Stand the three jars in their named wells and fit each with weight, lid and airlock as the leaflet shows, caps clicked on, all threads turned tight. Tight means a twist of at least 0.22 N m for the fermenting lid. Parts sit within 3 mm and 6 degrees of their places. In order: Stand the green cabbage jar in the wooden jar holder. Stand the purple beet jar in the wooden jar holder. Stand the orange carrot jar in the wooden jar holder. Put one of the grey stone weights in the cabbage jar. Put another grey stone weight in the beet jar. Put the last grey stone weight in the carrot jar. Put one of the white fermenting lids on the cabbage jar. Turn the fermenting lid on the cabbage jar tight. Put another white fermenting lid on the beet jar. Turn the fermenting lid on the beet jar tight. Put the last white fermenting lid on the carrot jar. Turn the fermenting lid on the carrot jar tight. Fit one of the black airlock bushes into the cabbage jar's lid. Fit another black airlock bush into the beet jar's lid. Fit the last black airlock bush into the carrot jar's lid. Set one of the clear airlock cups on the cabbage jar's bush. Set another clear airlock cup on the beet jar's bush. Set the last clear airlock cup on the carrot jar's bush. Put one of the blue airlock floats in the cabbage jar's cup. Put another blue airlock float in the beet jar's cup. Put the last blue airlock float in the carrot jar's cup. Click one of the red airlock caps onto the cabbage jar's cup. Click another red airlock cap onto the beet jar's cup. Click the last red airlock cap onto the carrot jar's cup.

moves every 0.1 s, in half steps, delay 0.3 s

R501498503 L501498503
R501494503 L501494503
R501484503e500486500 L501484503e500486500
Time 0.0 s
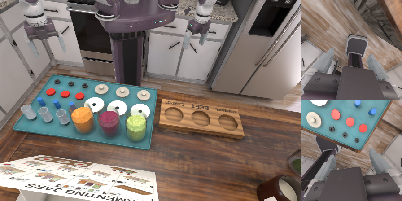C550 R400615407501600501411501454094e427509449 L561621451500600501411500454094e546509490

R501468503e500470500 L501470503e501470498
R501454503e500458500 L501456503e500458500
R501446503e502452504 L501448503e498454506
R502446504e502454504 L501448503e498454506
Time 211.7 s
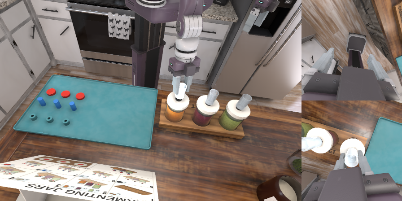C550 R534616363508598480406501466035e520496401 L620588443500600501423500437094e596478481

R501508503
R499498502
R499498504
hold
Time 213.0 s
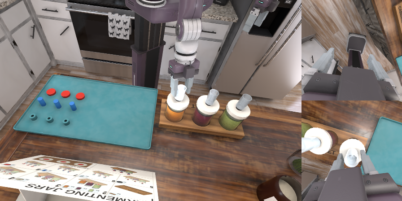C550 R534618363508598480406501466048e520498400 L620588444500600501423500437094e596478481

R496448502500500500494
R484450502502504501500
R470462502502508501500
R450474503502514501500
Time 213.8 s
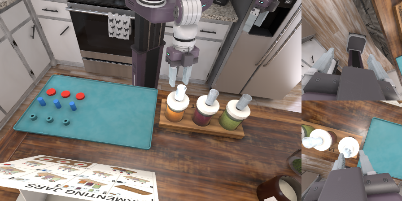C550 R528606363506598480404500471042e515488406 L620588444499600501423500437094e596478480

R374536506506536502500
R370542509506536502500
R370544509505536503500
R370544509505536503500
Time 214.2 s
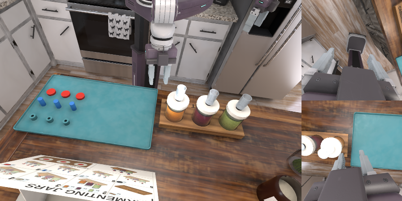C550 R511607364503598483401501488042e505489405 L620588444499600501423500437094e596478480

R369544510506536502500
R369542510506538502500
R371542511504538501500
R373542512504536501500
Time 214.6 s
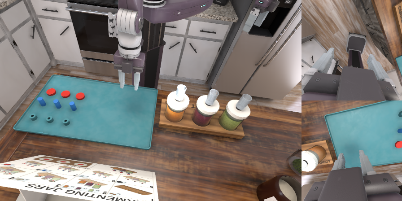C550 R482617365499599487401501516042e490496399 L620588443499600501423500437094e596478480

R374542511504536501500
R379542510504536501500
R387542508504534501500
R402542508503528502500
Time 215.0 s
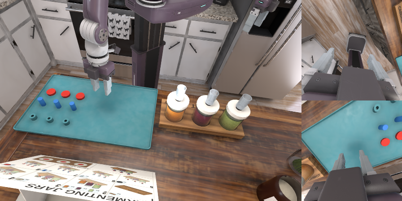C550 R456626366498600492409501541042e472506397 L620588443500600501423500437094e596478480

R419542507502524501500
R442540505502518501500
R459538504502512501500
R476530504499506502500
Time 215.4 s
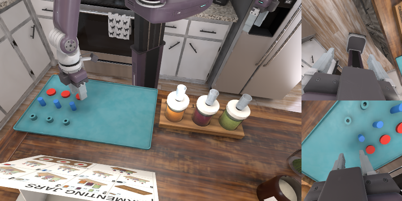C550 R433635368498600496421500561042e458518398 L619588443500600501423500437094e596478480

R489518502499504502500
R497508501
hold
hold
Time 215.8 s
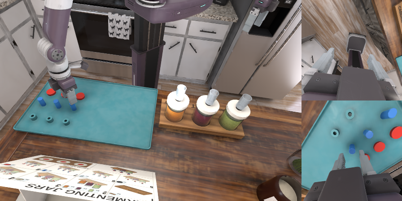C550 R423643368498600498427500568042e452528398 L619588443500600501423500437094e596478481

hold
hold
hold
R502498504
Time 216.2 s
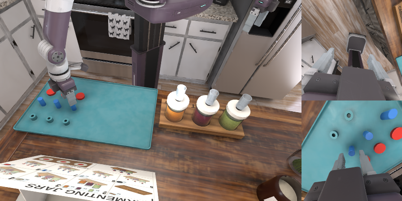C550 R423644368497600498428500569042e452529398 L620588443500600501423500437094e596478480

hold
hold
R502498501
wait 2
R502506504
R504518505
R502524504
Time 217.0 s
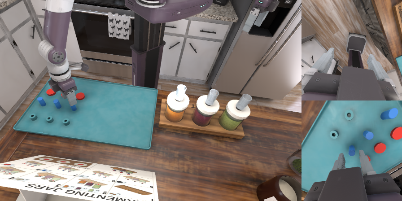C550 R423644368497600498428500569042e452529398 L620588444500600501423500437094e596478480

R502522501
R501514503
hold
R501498503
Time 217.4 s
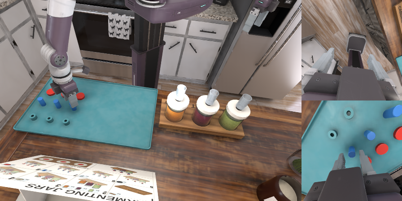C550 R424648368497600498428500569042e451532397 L620588444500600501423500437094e596478480

hold
R502498501500500500469
hold
hold
R501498503
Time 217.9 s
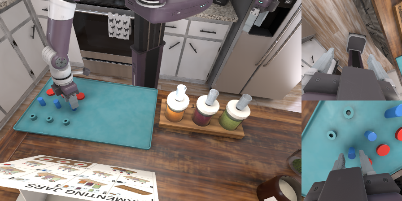C550 R424650368497600498428500569042e451533397 L620588444500600501423500437094e596478480

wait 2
R501492503
R503482502
R511468502500496500500
R522456500500494500500
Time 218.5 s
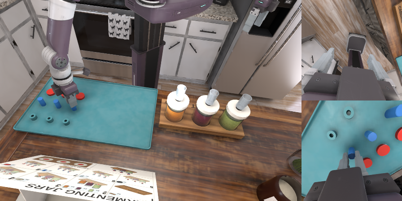C550 R424650368497600498428500569020e451533397 L620588443500600501423500437094e596478480

R539448499500490500500
R559444498500486500500
R579444496501480498500
R594444495501476498500
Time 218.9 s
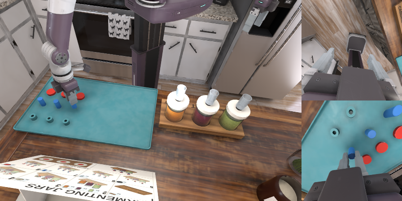C550 R426644368497600497426500567020e453528397 L619588443500600501423500437094e596478480

R610444493501472498500
R621444493501470498500
R627444492499468497500
R629446493499468497500
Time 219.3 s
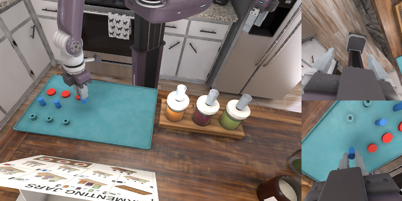C550 R441633367497600497418499557020e463514397 L620588444500600501423500437094e596478480

R626446494501468498500
R626444494501468498500
R627444492502466497500
R629444493501466496500
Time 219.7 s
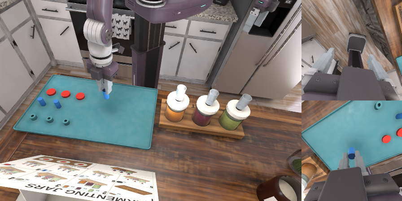C550 R466621365497600496407499538020e480502396 L620588443500600501423500437094e596478480

R629444493499468497500
R626444494499468497500
R628444495502468497500
R628448495502468497500
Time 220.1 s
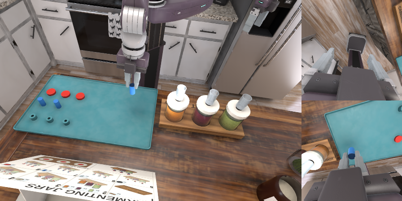C550 R488612363498600497402498518020e497492400 L620588443500600501423500437094e596478480

R627458492501468498500
R627470492499466497500
R627484492499466497500
R626496494501468498500
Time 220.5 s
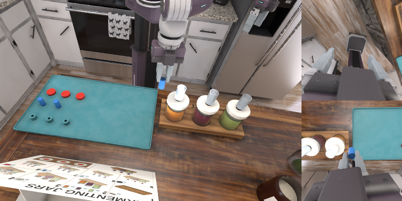C550 R518599361499600496400499492020e511486405 L620588444500600501423500437094e595478480

R627500492501468498500
R629500493499468497500
R628500495499468497500
R626500494499468497500
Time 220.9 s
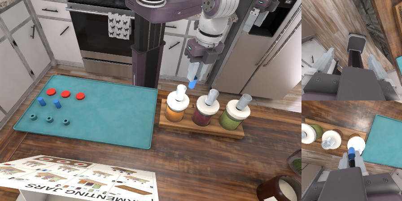C550 R540595359500600496404498472020e524488405 L620588444500600501423500437094e595478480

R619502494499470497500
R609502494499472497500
R590504497499476497500
R572508496499480497500
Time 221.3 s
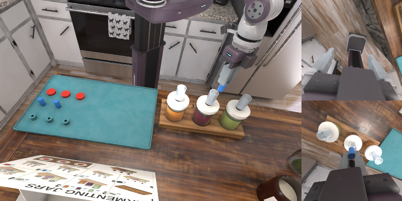C550 R569596357500600497414499448020e537496403 L620588444500600501423500437094e595478481

R552510498499486497500
R534512499498492499500
R519510500498496499500
R507510500
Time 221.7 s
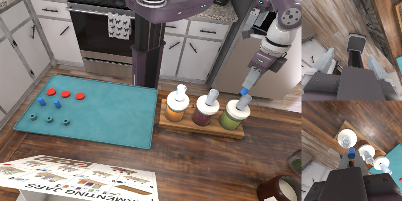C550 R587597356501600497424499435020e547505402 L620588444500600501423500437094e595477481

hold
hold
hold
hold
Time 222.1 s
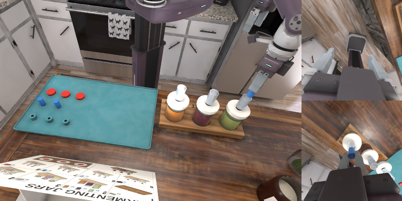C550 R594600355502600497427499431020e551509401 L620588444500600501423500437094e595477481

hold
hold
hold
R496498502
R494498501
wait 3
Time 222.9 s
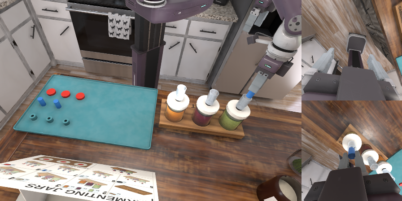C550 R594600355502600497427499431020e551509401 L620588444500600501423500437094e595478481

R498506503
R497516505
R497524505
R498526503
R499526502
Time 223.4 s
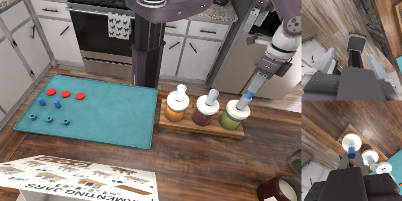C550 R593601355502600497427499431020e550509401 L620588444500600501423500437094e595477481

R499524502
R499524502
R499520502
R498512503
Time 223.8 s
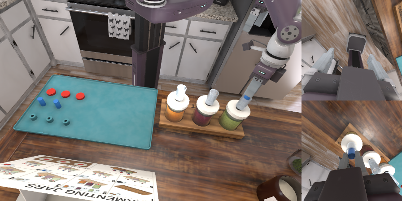C550 R593607355502600497427499431020e551512400 L620588444500600501423500437094e595478481

hold
hold
hold
R497498501500500500510
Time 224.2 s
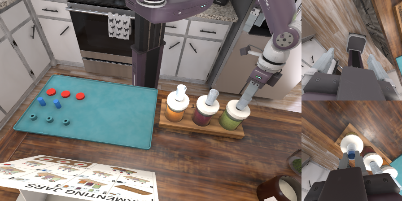C550 R593611355502600497427499431020e552515399 L620588444500600501423500437094e595477481

R497498501500500500508
R499498502
hold
R499496502
R496492502
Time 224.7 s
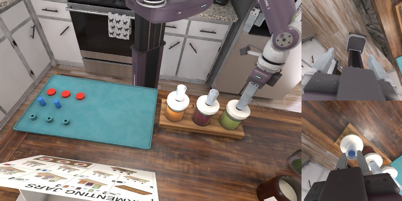C550 R593611355502600497427499431030e552515399 L620588444500600501423500437094e595478481

R489486502500502500513
R479482503500504500500
R462478504500508500500
R443478506500514500500
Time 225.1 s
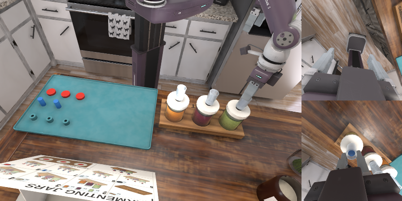C550 R593610355502600497427499431029e552514399 L620588444500600501423500437094e595478481

R424482507500520500500
R404488509502524501500
R389494509502526501500
R379496510502530501500
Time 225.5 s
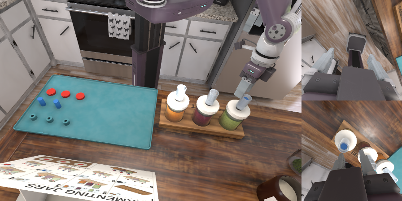C550 R584606356502600497422499437042e547508400 L620588444499600501423500437094e595477481

R375498512502532501500
R373498512502532501500
R374498511502532501500
R374496511501532503500
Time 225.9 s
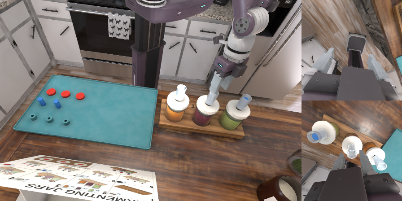C550 R561605358502600497411500454042e536499401 L620588444499600501423500437094e595478481

R373498512501530503500
R373502512501530503500
R374510511502532501500
R374520511502532501500
